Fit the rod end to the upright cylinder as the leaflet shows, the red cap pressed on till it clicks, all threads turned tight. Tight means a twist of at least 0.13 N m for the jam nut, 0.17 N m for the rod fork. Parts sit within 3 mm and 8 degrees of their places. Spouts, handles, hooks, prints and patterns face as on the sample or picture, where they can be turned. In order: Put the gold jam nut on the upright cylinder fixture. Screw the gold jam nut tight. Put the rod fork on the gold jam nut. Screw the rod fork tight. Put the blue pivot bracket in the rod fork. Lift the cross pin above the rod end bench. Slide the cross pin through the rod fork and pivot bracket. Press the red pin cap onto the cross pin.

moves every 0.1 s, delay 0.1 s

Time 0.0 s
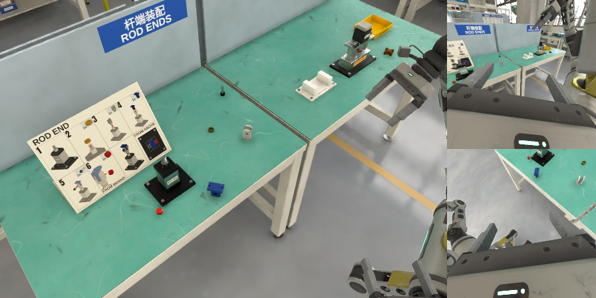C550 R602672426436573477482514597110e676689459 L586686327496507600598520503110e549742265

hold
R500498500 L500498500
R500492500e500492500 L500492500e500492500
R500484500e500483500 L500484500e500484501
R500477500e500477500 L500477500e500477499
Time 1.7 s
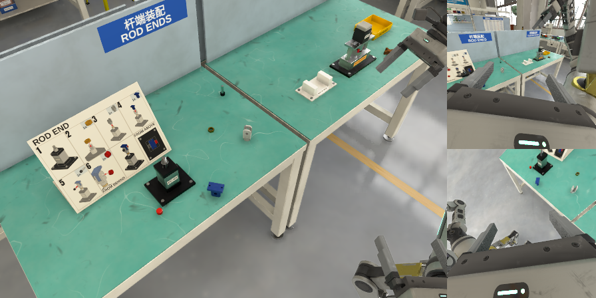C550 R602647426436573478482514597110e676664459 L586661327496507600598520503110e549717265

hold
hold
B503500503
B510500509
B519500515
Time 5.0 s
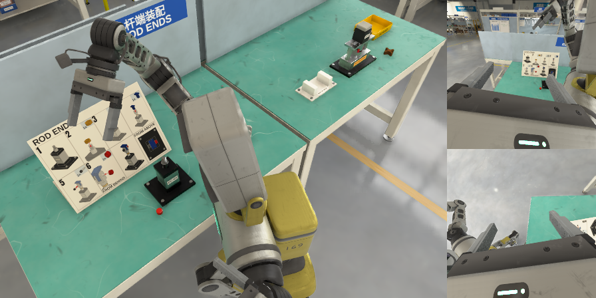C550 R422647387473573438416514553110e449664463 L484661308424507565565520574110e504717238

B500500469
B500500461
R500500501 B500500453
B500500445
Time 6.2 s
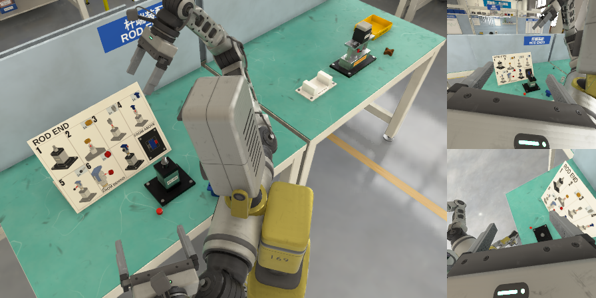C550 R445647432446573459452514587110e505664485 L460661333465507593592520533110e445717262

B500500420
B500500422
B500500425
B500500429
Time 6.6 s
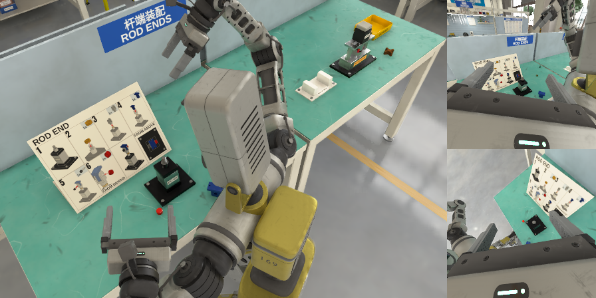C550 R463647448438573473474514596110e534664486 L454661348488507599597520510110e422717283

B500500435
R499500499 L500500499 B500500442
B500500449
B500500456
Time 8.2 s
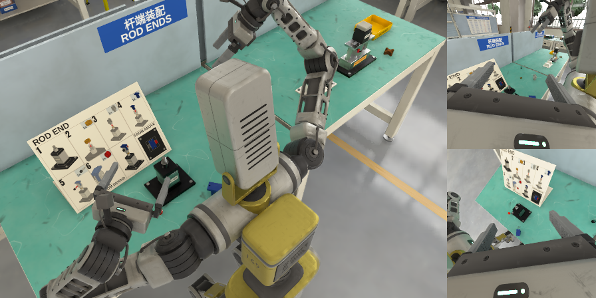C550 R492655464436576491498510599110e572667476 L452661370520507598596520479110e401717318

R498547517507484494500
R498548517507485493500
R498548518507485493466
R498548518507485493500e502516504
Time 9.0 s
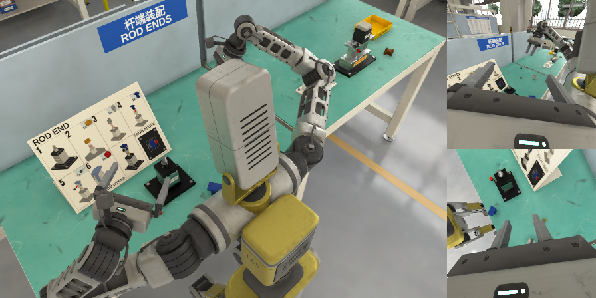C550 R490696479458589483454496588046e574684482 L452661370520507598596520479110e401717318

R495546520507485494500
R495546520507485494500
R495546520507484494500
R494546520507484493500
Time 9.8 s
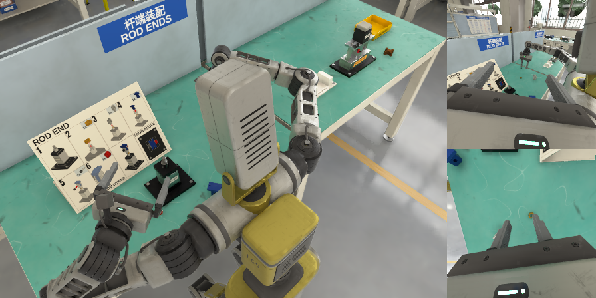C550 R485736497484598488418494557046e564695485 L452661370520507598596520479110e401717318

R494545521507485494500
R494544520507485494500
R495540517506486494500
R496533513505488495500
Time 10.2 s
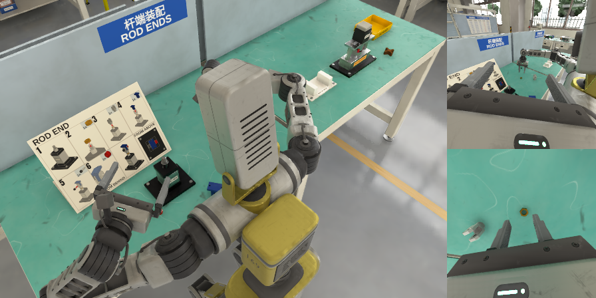C550 R483755506495600495407497537046e555700486 L452661370520507598596520479110e401717318

R498524507504492497500
R500516502503495498500
R500507500
R500502500
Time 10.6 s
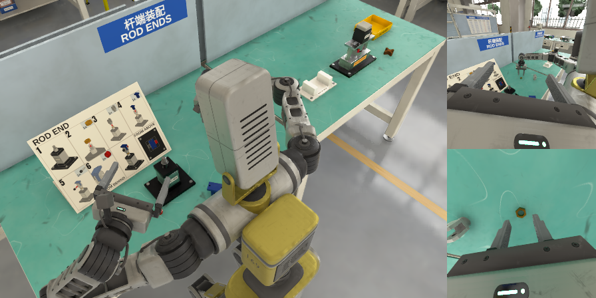C550 R482764508500600500403500526046e551704486 L452661370520507598596520479110e401717318

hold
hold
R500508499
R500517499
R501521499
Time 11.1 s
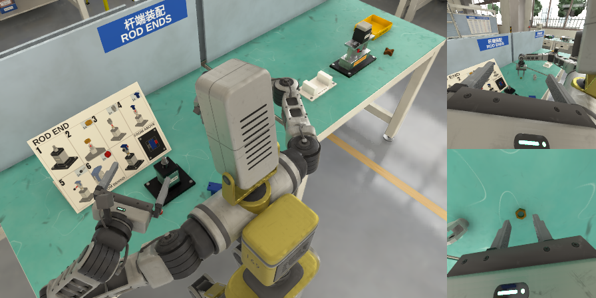C550 R482767508500600500403500526046e551705486 L452661370520507598596520479110e401717318

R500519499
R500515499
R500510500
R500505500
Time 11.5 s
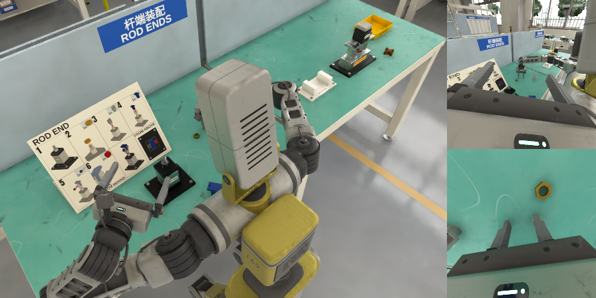C550 R482774508500600500403500526046e550709485 L452661370520507598596520479110e401717318

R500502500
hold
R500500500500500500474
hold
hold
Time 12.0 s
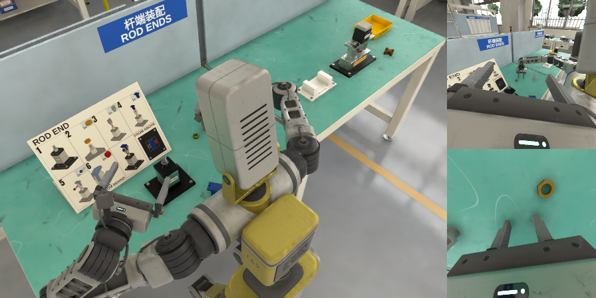C550 R482775508500600500403500526034e550709485 L452661370520507598596520479110e401717318

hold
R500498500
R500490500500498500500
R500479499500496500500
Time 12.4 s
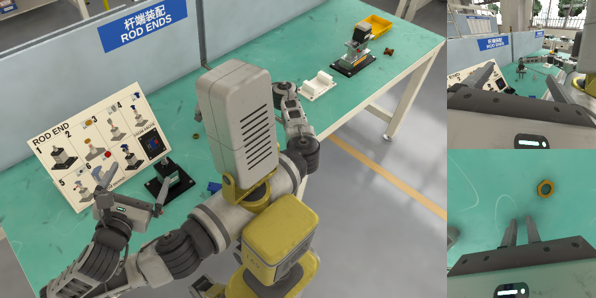C550 R483774508500600500403500526020e550709485 L452661370520507598596520479110e401717318

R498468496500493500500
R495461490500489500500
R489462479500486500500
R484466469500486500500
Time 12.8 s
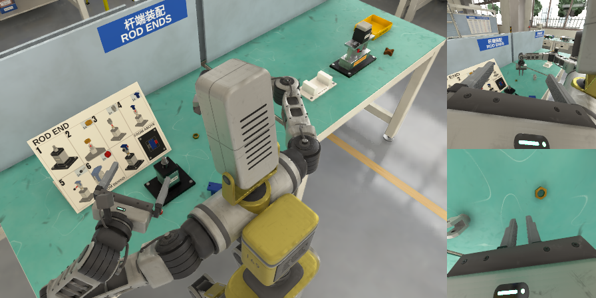C550 R481760505500600500401500513020e551704486 L452661370520507598596520479110e401717318

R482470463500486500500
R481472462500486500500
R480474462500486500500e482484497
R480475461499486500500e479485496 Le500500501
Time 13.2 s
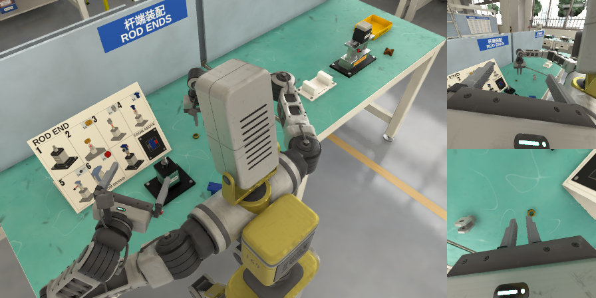C550 R473747489500600500400500492020e546698486 L452661370520507598596520479110e401717318

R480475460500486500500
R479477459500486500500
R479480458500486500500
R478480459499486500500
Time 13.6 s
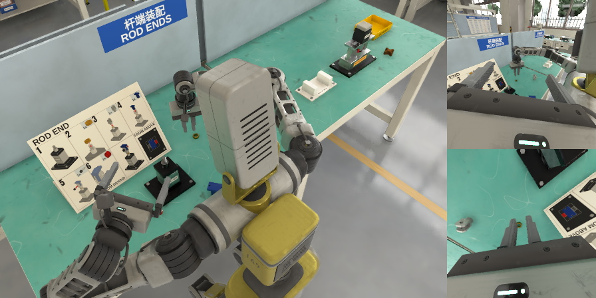C550 R463736470500600501405500469020e533691483 L452661370520507598596520479110e401717319

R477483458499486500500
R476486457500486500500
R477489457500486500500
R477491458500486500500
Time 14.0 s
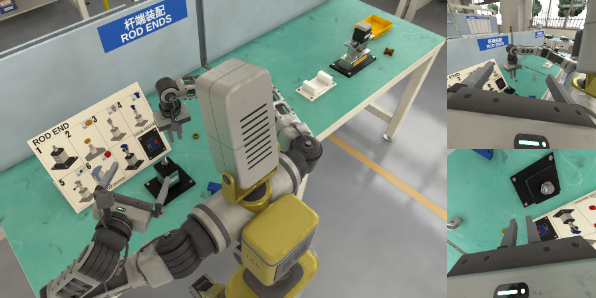C550 R454730454500600500412500452020e523688478 L452661370520507598596520479110e401717318

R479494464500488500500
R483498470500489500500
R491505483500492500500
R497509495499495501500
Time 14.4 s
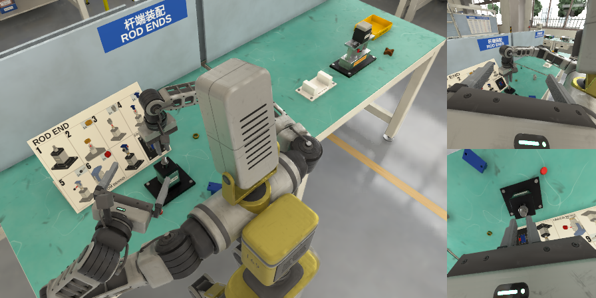C550 R446729439500600501423501436020e509687470 L452661370520507598596520479110e401717318

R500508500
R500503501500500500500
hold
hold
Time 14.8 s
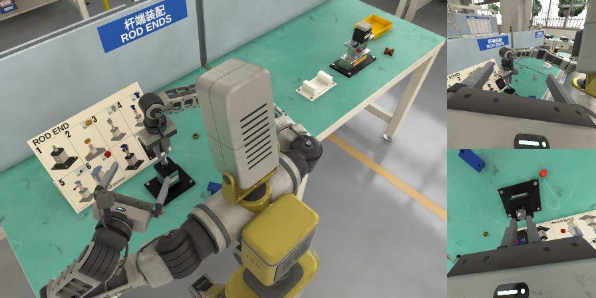C550 R446731439500600500424500435020e510688470 L452661370520507598596520479110e401717318

R505499513500500500526
R509499527500499500500
R513506539
R515515544500498500500
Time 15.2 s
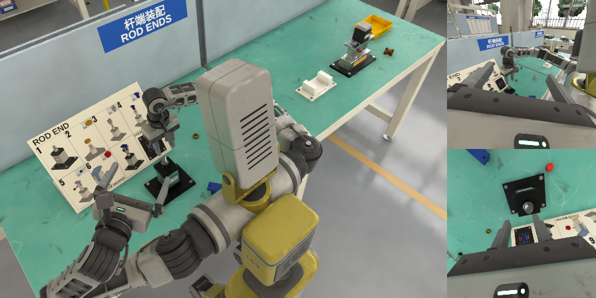C550 R448731447500600500425500434046e513688473 L452661370520507598596520479110e401717318

R517522546
R517524546500498500500
R516525546
R515525545500499500500
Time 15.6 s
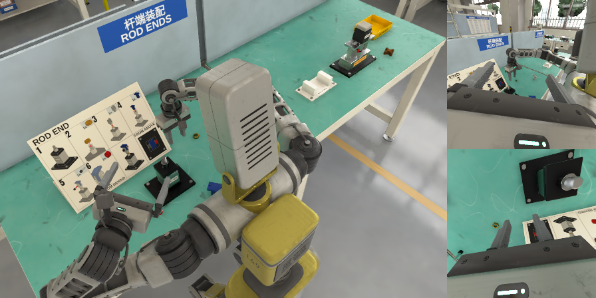C550 R455740466500600500426500432046e524693480 L452661370520507598596520479110e401717318

R515525545501499500500
R516526544501498500500
R516526544500498500500
R515526543
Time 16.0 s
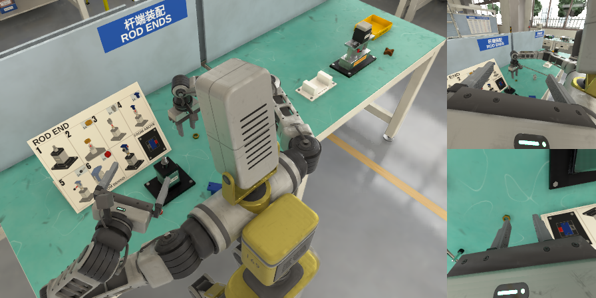C550 R462751485500600500428500431046e533699483 L452661370520507598596520479110e401717318

R512525537500499500500
R510523528501499500500
R505519515501499500500
R501515505
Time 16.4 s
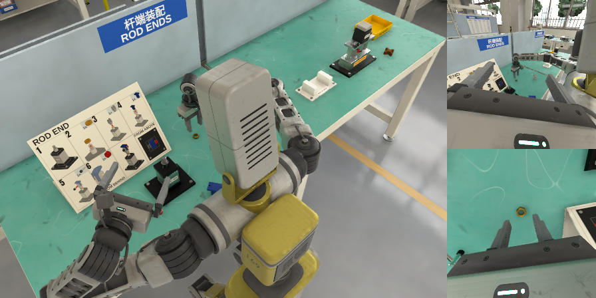C550 R467761500500600500429500430046e538704484 L452661370520507598596520479110e401717318

R499508500
R500503499
hold
hold
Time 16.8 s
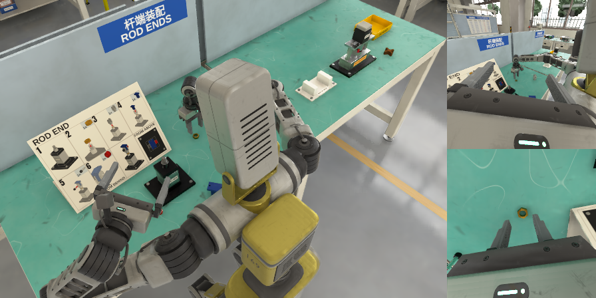C550 R467765500500600500429500429046e538705484 L452661370520507598596520479110e401717318

R499508499
R499516498
R499520498
R499519498
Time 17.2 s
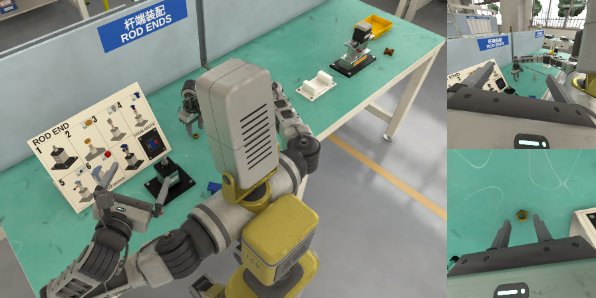C550 R467769499500600500429500429046e537707484 L452661370520507598596520479110e401717318

R500515499
R500511500
hold
hold
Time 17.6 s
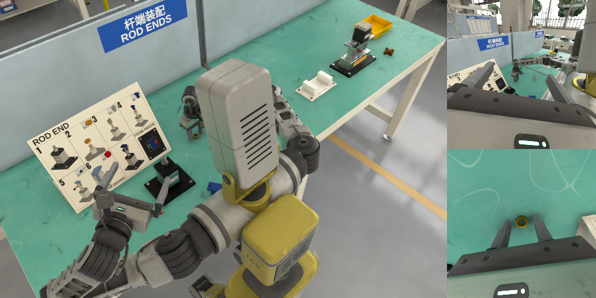C550 R467775499500600500429500429046e537710483 L452661370520507598596520479110e401717318

R500500500
R500500500500500500474
hold
hold
hold
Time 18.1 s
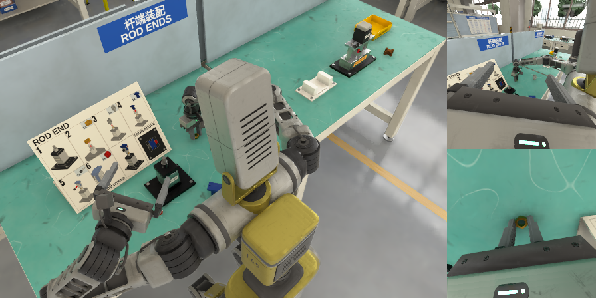C550 R467775499500600500429500429023e537710483 L452661370520507598596520479110e401717318

hold
R500500500500500500495
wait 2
R500490500
R500479499
R499467496
R497461491500501500500
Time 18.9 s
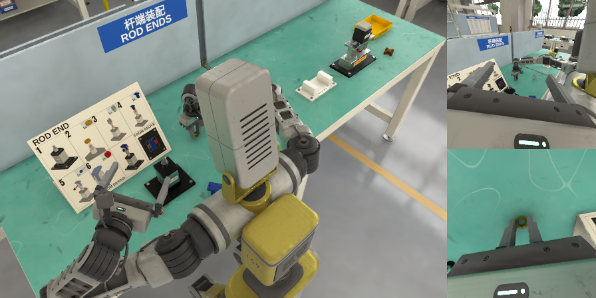C550 R467771499500600500429500429023e537708484 L452661370520507598596520479110e401717318

R493460480e497478501
R490464469500501500500
R488467463500502500500
R488469462
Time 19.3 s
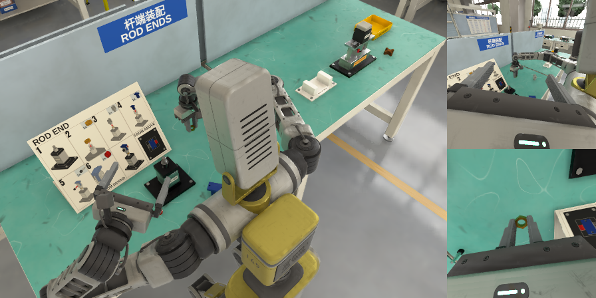C550 R464755491500600501428500430023e536700484 L452661370520507598596520479110e401717318

R487471462499501500500
R487471461499501500500
R487473460
R486474459500501500500
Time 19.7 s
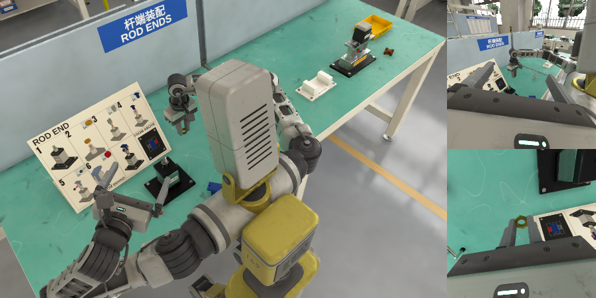C550 R459742475500600500427500432023e530694482 L452661370520507598596520479110e401717318

R485476458
R485478457500501500500
R485483457499502500500
R484489457
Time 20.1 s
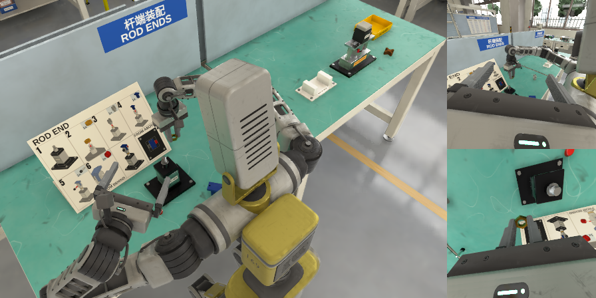C550 R452731457500600501426500433023e520689477 L452661370520507598596520479110e401717318

R485494462500501500500
R488499470
R494506483
R498510494
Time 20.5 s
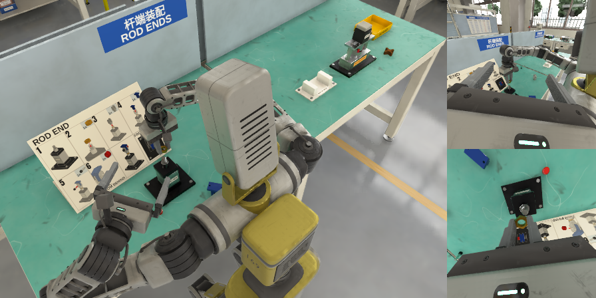C550 R446728440500600501425500434023e510686471 L452661370520507598596520479110e401717318

R500508500
hold
hold
hold
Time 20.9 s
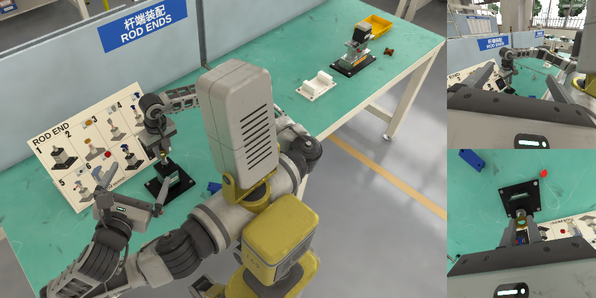C550 R446731439500600500425500434023e510688470 L452661370520507598596520479110e401717318

R500506501500501500500
R500512501
R501513501
R500510500
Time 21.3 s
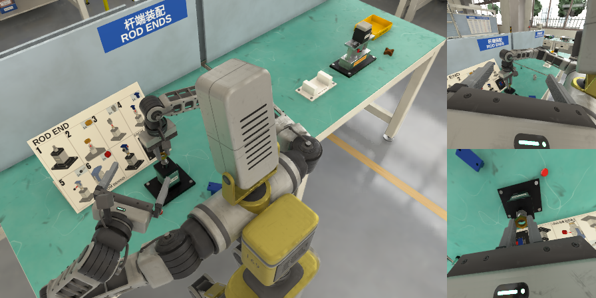C550 R446734439500600500424500435023e510689471 L452661370520507598596520479110e401717318

R500508500
R500508501
R500508501
R500507501500504500500
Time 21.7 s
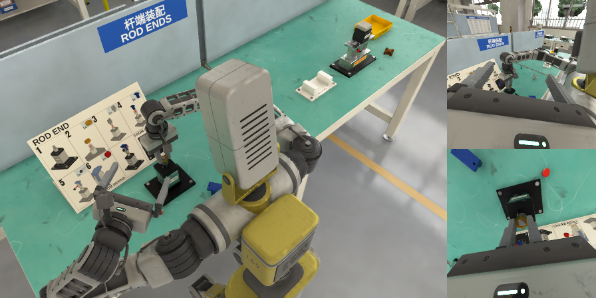C550 R446738439500600500424500435023e510691471 L452661370520507598596520479110e401717318

R500505501500523500500
R500503501500544500500
R500503501500555500500
R500503501500557500500
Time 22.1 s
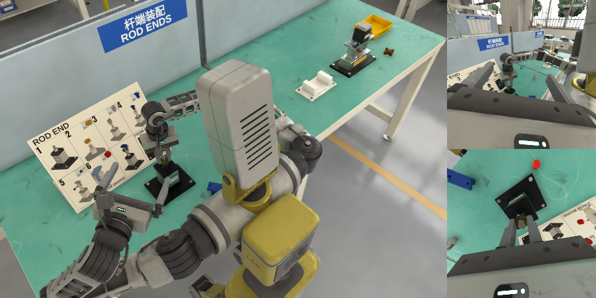C550 R446739439500600500404500472023e510691471 L452661369520507598596520479110e401717318

R500503501499558500500
R500503501499558500500
R500503501500557500500
R500503501500557500500e501494500
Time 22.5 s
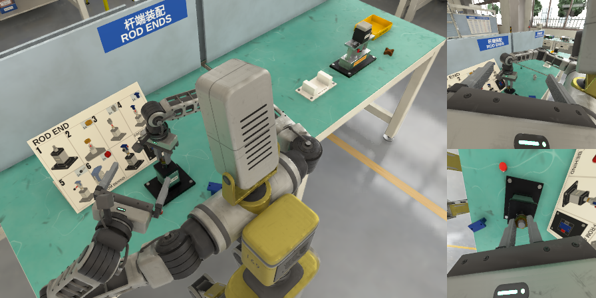C550 R446739439500600500415500553023e510690471 L452661369520507598596520479110e401717318

R500503501500558500500
R500503501499558500500
R500503501499557500500
R500503501500557500500
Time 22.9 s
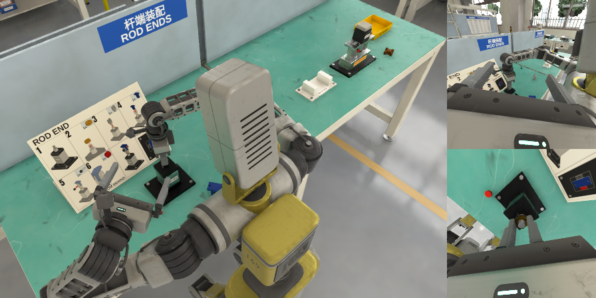C550 R446739439500600500482500598023e511688471 L452661370520507598596520479110e401717319

R500503501500558500500
R500503501499558500500
R500503501499557500500
R500503501499557500500
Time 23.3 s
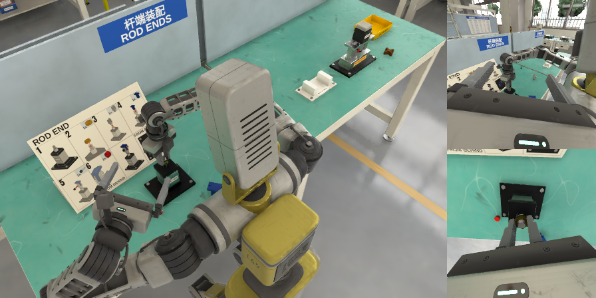C550 R446739439500600500561500579023e511686471 L452661369520507598596520479110e401717319

R500503501499558500500
R500503501499558500500
R500503501499557500500
R500503501499553500500e500492498
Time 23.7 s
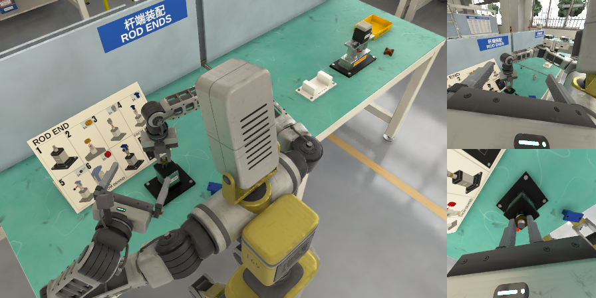C550 R446739439500600500600500507023e511684471 L452661369520507598596520479110e401717319

R500503501500534500500
R500503501500514500500
hold
hold
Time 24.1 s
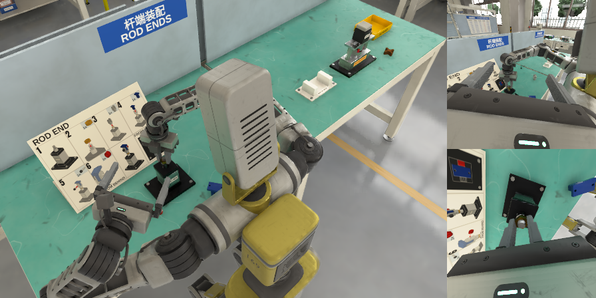C550 R446739439500600500594500467023e511682470 L452661370520507598596520479110e401717318

R500500500
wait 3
R500500500500500500512
hold
hold
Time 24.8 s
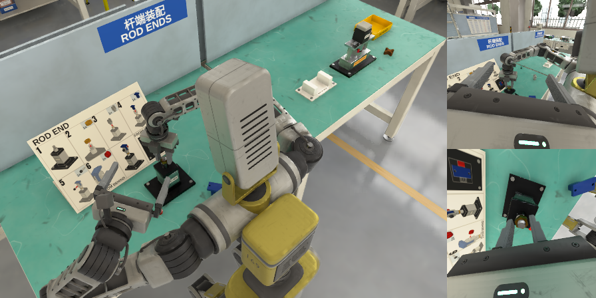C550 R446739439500600500594500467035e511682470 L452661370520507598596520479110e401717318

hold
R500500500500498500500
R500501500500481500500
R500502500500459500500
R500502501500447500500
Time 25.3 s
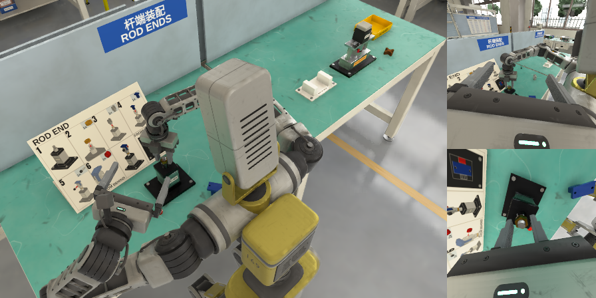C550 R446739439500600500597500477035e511682470 L452661370520507598596520479110e401717318

R500501500500444500500
R500500500500443500500
R500500500500443500500
R500500500501444500500
